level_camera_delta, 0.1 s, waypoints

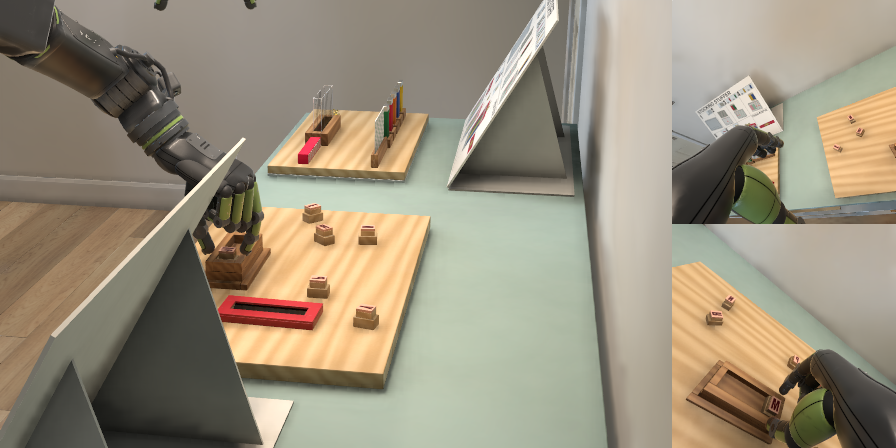R -128 461 1227, 4 100 -1, 98 -4 -20, 18, tips 15 24 125, 16 69 126, 6 45 64, -10 42 57, -22 41 51. L -172 218 1491, 0 100 0, -99 0 -16, 96, tips 15 12 123, 21 -106 124, 4 -106 125, -13 -107 122, -28 -104 102. Base. Camera 530, 0 34 94, 100 0 0

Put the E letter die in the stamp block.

R500467500499499500504t500497500i500504500m500499510r500499506l501497506 L500500500500500500500 B500500500
